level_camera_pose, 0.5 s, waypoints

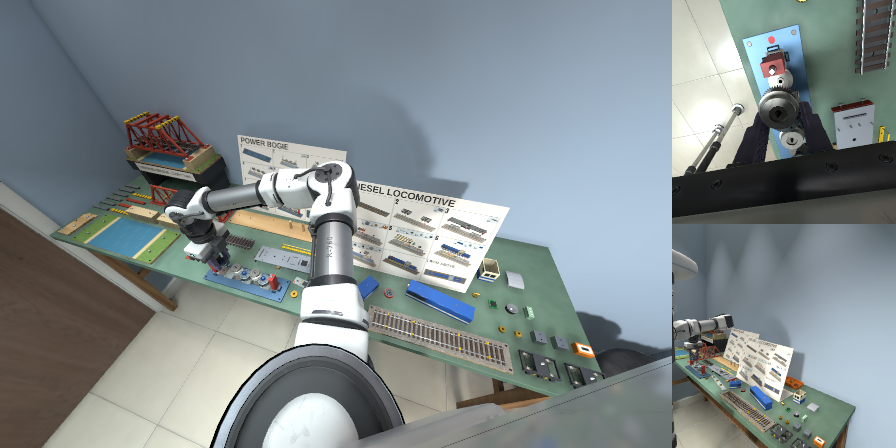R -352 582 386, 1 100 0, 29 0 96, 35. Base. Camera 674, 0 73 68, 100 0 0
R412646347501600500529500596035 B500500500

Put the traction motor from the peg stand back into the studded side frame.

R412647347499600500527500596000
